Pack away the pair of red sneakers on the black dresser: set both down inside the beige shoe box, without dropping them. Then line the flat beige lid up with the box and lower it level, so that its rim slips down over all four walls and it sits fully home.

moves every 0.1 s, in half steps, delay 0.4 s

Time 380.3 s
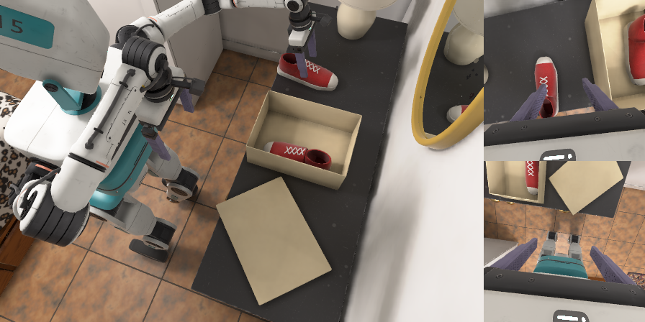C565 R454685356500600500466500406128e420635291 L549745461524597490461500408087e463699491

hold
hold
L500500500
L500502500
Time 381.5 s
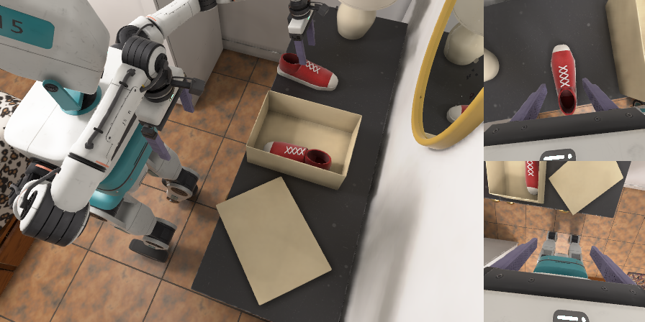C565 R454685356500600500466500406128e420635292 L549758475523597490460500408087e460700493

L500546500
L500532500
L500514500
L500504500
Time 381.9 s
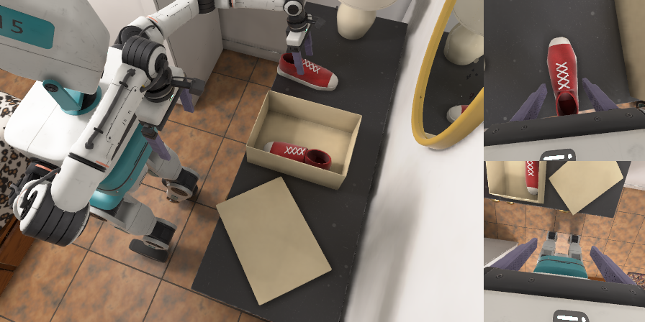C565 R454685356500600500466500406128e420635292 L549771475523597490460500408087e459703493

hold
hold
L500500500500500500460
L500500500500500500460
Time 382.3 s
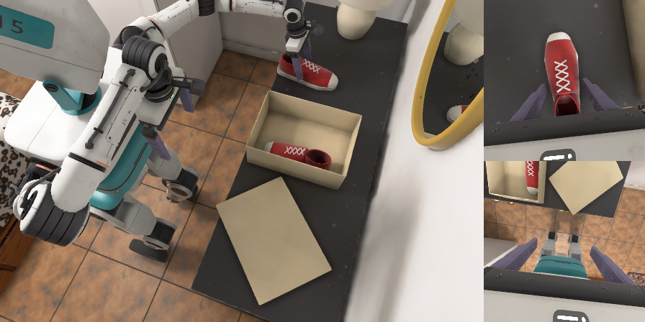C565 R454685356500600500466500406128e420635292 L549774475523597490460500408087e459704493

L500500500500500500460
L500500500500500500460
L500500500500500500460
L500500500500500500490
L500500500500500500490
L500498500500500500490
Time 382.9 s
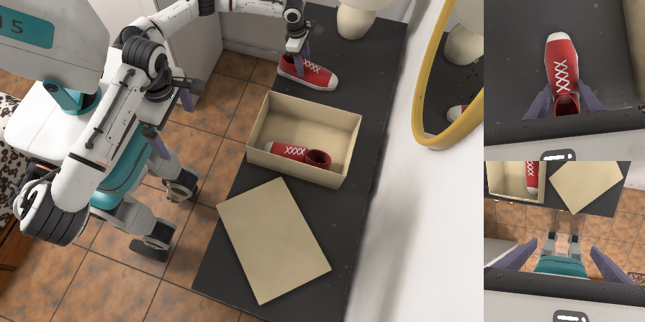C565 R454685356500600500466500406128e420635292 L549774475523597490460500408054e459704493

L500498500500500500490
L500492500500500500490
L502486500500500498490
L502472500500500498460
